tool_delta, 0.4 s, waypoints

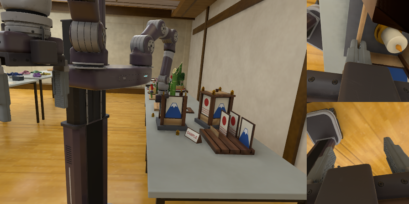R -207 93 329, 0 100 0, -44 0 -90, 94. L 75 343 1225, 1 100 1, 100 -1 5, 4. Base. Camera 443, 1 22 98, 100 -5 0

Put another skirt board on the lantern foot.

R500500500 L500500501500500500514 B500500500
